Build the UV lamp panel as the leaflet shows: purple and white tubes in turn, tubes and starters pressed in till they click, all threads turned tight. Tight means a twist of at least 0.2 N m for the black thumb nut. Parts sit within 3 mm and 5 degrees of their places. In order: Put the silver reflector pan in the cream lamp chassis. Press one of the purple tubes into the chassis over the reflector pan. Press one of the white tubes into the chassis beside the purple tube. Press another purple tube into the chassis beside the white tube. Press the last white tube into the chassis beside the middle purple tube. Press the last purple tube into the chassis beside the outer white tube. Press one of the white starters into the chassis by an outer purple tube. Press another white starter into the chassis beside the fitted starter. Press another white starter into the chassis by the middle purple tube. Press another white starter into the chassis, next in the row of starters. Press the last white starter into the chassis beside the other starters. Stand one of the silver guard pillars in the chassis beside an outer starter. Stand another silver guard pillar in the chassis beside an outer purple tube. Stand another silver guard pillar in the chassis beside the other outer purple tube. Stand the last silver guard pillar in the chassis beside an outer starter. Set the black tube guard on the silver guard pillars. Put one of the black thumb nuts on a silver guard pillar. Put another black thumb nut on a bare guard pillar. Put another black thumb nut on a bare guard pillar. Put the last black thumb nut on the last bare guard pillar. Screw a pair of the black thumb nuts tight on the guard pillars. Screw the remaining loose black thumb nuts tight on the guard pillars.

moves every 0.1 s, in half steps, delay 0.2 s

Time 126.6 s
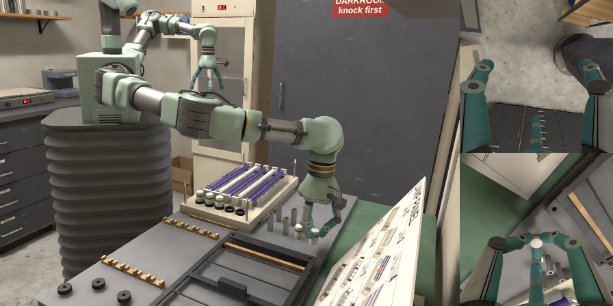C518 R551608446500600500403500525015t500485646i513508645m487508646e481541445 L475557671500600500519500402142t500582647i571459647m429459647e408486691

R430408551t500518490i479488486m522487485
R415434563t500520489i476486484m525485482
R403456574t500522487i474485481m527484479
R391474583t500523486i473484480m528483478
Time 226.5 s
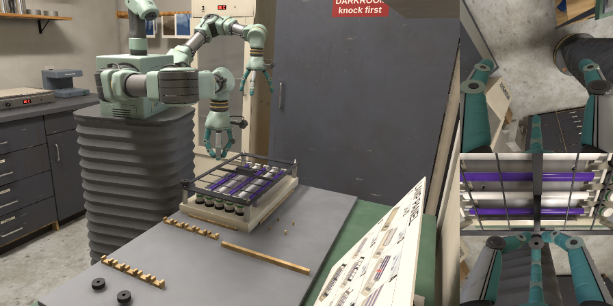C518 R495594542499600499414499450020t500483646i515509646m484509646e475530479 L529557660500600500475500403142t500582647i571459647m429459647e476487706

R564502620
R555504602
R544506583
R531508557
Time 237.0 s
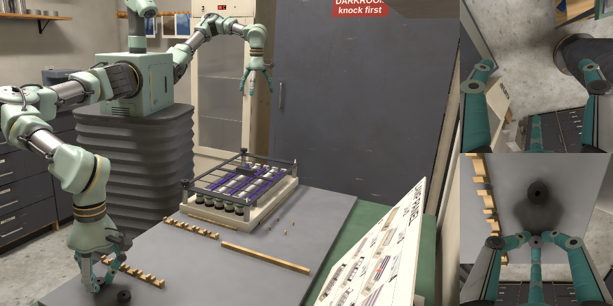C518 R433621410500600501414500450020t500481646i515509646m484508646e379542451 L529557660500600500475500403142t500582647i571459647m429459647e477486706

R526394535500498500500
R547394555500494500500
R562408573500488500500
R578434589501482502500
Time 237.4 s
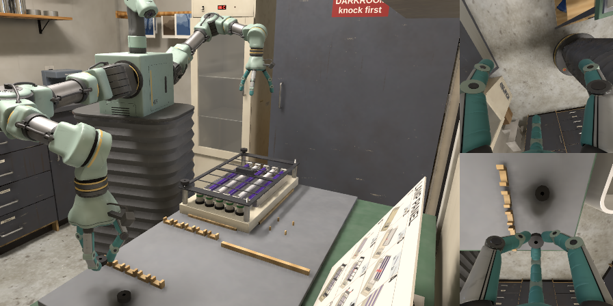C518 R436605413501600500414501449020t500481646i515509646m484508646e377540452 L529557660500600500475500403142t500582647i571459647m429459647e477486707

R586458600501478502500
R594476609501476502500
R598488614500474500500
R600494617500474500500
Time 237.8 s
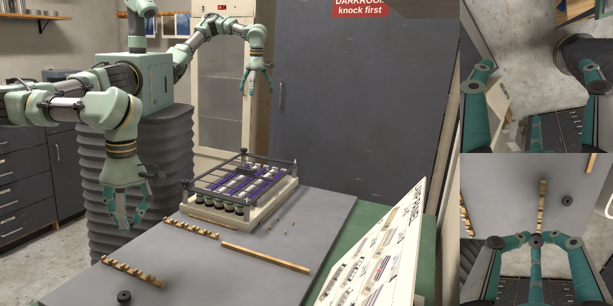C518 R452594431500600500421500439020t500481646i515509646m484508646e384538450 L529557660500600500475500403142t500582647i571459647m429459647e477486706

R599496615502474499500
R600496617502474499500e606472491 Le505500496
R598498617502474499500i485490491m516493492
R599496615500474500500
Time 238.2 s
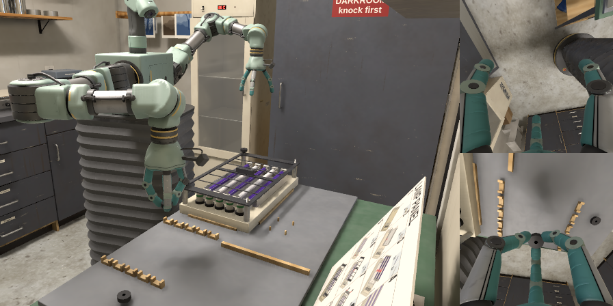C518 R468594449500600500431500428020t500481646i515509646m484508646e400534447 L529557660500600500475500403142t500582647i571459647m429459647e477486706

R598498617502474499500
R599498615502474499500
R600498617502474499500
R599496615500474500500
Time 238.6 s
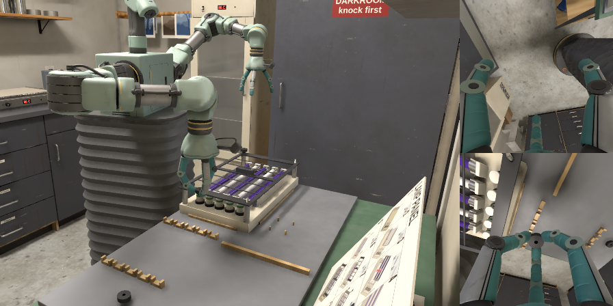C518 R486594469499600500443500418020t500481646i516508646m484509646e422530448 L529557660500600500475500403142t500582647i571459647m429459647e477486707

R599496615502474499500
R599496615502474499500
R599498615502474499500
R599498615502474499500
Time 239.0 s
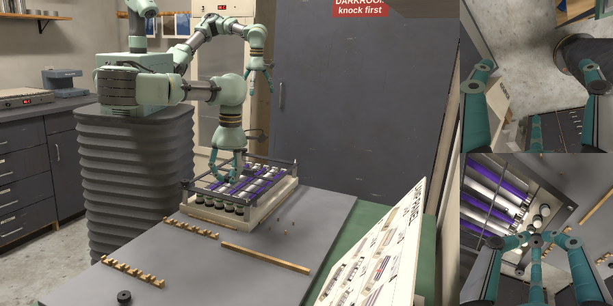C518 R504594490499600500457500410020t500481646i516508646m484509646e446528456 L529557660500600500475500403142t500582647i571459647m429459647e476486707

R599498615502474499500
R599496613500474497500
R598496614499474498500
R598498614499474498500
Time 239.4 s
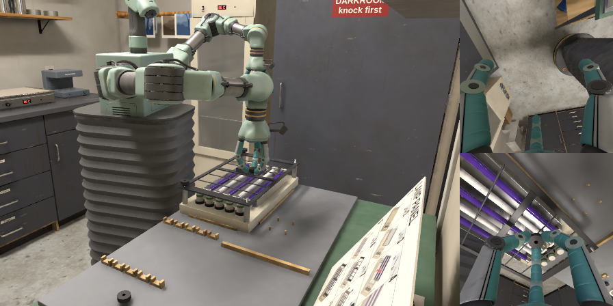C518 R522594511499600501472500404020t500481646i516508646m484509646e468527471 L529557660500600500475500403142t500582647i571459647m429459647e476486707

R598498614502474499500
R595498611502476499500
R590500604502476499500t500512494m514492492
R579502591500480497500
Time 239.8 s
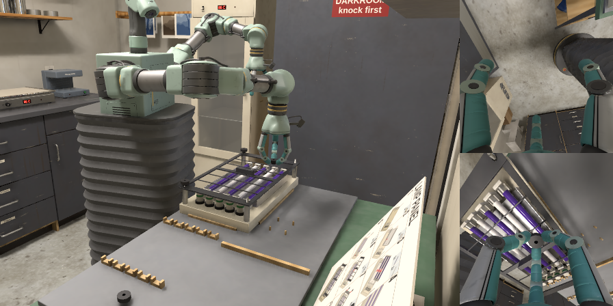C518 R540594531499600501488500401020t500481646i516508646m484509646e485527493 L529557661500600500475500403142t500582647i571459647m429459647e476486707

R565504573500486497500
R547506555500492497500
R532510539
R516510523
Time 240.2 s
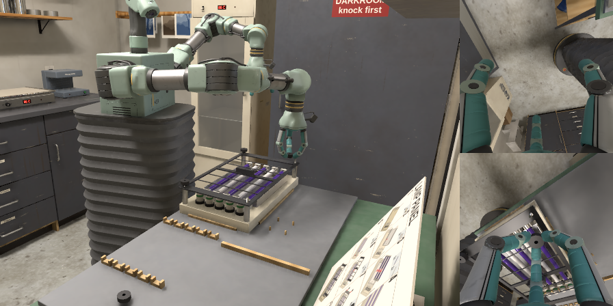C518 R556595548499600501500501400020t500481646i516509646m484509646e494529514 L529557661500600500475500403142t500582647i571459647m429459647e476486707

hold
hold
hold
hold
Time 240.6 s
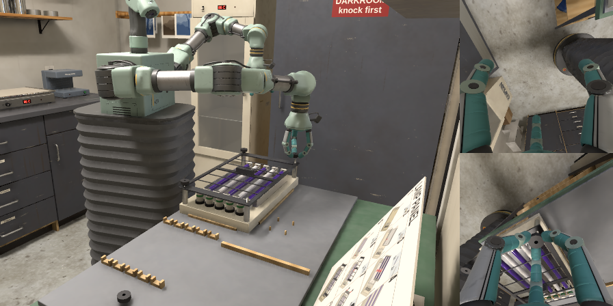C518 R558597551499600501500501400020t500481646i516509646m484509646e496530519 L529557661500600500475500403142t500582647i571459647m429459647e476486707

R497496500
R499498498499500498500
R500500497
R499502496
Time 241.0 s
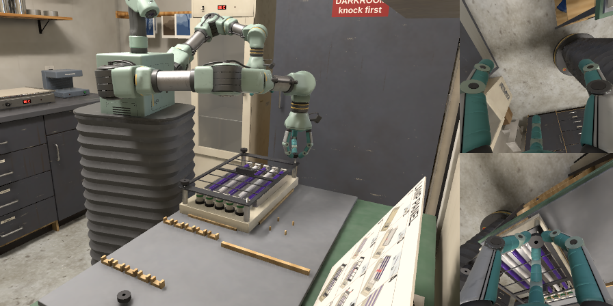C518 R558596552499600501500501400020t500481646i516509646m484509646e496530519 L529557661500600500475500403142t500582647i571459647m429459647e476486707

R497506497
R496508498
R496508498
R496508498
